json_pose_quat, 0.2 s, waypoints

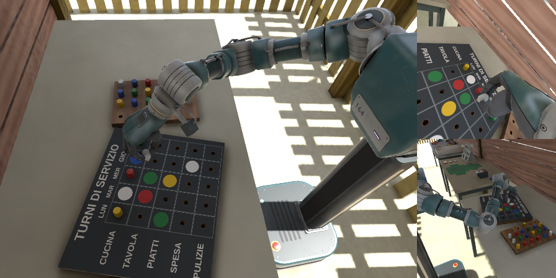R 629 -56 127, 0 0 -100, 97 25 0, 12, tips 15 32 124, 24 60 125, 6 59 125, -10 43 56, -22 42 51. Base. Camera 574 315 715, -16 -55 -82, -98 18 7
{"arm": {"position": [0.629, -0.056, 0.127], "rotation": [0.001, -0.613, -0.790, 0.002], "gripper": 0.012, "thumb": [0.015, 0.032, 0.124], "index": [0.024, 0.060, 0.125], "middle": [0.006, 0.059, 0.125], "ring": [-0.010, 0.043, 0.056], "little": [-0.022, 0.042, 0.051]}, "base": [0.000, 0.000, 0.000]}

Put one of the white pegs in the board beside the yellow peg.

{"arm": {"position": [0.654, 0.039, 0.113], "rotation": [0.000, -0.559, -0.829, 0.000], "gripper": 0.000, "thumb": [0.017, 0.044, 0.120], "index": [0.022, 0.053, 0.123], "middle": [0.006, 0.053, 0.122], "little": [-0.021, 0.040, 0.052]}}
